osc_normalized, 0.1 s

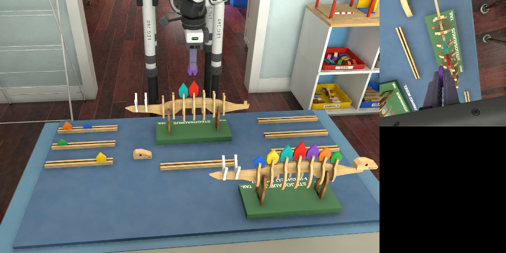R 633 -9 287, 1 0 -100, -100 -1 -1, 5. Base. Camera 1569 -99 739, -81 7 -59, 8 100 1

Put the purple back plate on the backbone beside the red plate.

[-0.019, 0.055, -0.024, 0.000, 0.000, 0.000, 1.00, 0.000, 0.000, 0.000]
